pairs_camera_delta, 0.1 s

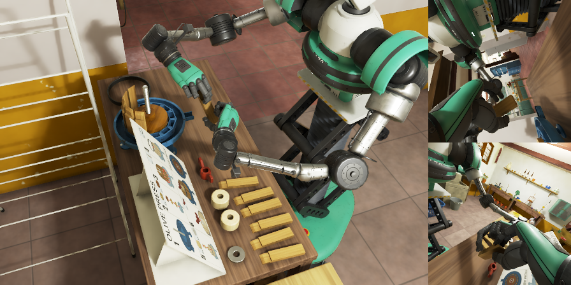R -31 -134 1177, 34 72 61, 59 34 -73, 10, tips 15 34 124, 24 58 126, 7 59 125, -10 42 57, -22 41 52. L -4 -86 1210, -59 -34 73, -74 60 -31, 39, tips 15 -20 125, 23 -74 126, 6 -74 125, -10 -40 62, -21 -40 57. Base. Camera 1018, 2 -67 -74

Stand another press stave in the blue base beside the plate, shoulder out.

R: position x=+0 y=+0 z=+0 grip=-10 thumb thumb_x=+1 thumb_y=+10 thumb_z=-3 index index_x=-1 index_y=-6 index_z=-2 middle middle_x=-1 middle_y=-3 middle_z=-1 ring ring_x=+0 ring_y=+2 ring_z=-1 little little_x=+0 little_y=+0 little_z=+0 | L: position x=+1 y=+1 z=-1 thumb thumb_x=+0 thumb_y=+0 thumb_z=+0 index index_x=+0 index_y=+0 index_z=+0 middle middle_x=+0 middle_y=+0 middle_z=+0 ring ring_x=+0 ring_y=+0 ring_z=+4 little little_x=+0 little_y=+0 little_z=+3 | base forward=+0 left=+0 turn_left=+0.0
